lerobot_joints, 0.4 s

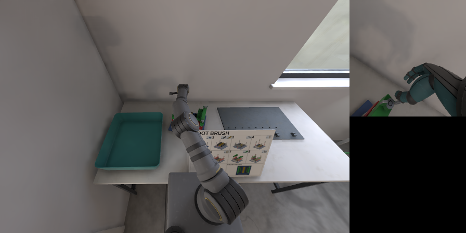R joints -34 68 -50 55 46 29 7, 723 105 150, 16 3 -99, 97 -20 15, 34, tips 18 18 104, 20 64 105, 6 64 105. Torso joints 580. Base. Head 0 50. Camera 18 160 748, 64 0 -77, 0 -100 0
{"j1.pos": -33.9, "j2.pos": 67.9, "j3.pos": -50.2, "j4.pos": 54.6, "j5.pos": 45.7, "j6.pos": 28.8, "j7.pos": 7.4, "grip.pos": 42, "thumb_x.pos": 17.9, "thumb_y.pos": 17.8, "thumb_z.pos": 103.9, "index_x.pos": 19.6, "index_y.pos": 63.8, "index_z.pos": 105.3, "middle_x.pos": 5.9, "middle_y.pos": 64.3, "middle_z.pos": 105.1, "t1.pos": 579.8, "forward.pos": 0.0, "left.pos": 0.0, "turn_left.pos": 0.0, "pan.pos": 0.0, "tilt.pos": 49.9}

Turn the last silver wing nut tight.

{"j1.pos": -36.8, "j2.pos": 59.5, "j3.pos": -44.4, "j4.pos": 68.3, "j5.pos": 47.1, "j6.pos": 21.6, "j7.pos": -3.8, "grip.pos": 44, "thumb_x.pos": 10.1, "thumb_y.pos": 15.6, "thumb_z.pos": 103.8, "index_x.pos": 19.5, "index_y.pos": 63.7, "index_z.pos": 105.3, "middle_x.pos": 5.8, "middle_y.pos": 64.8, "middle_z.pos": 105.0, "t1.pos": 579.7, "forward.pos": 0.0, "left.pos": -0.2, "turn_left.pos": 0.0, "pan.pos": -0.1, "tilt.pos": 49.9}
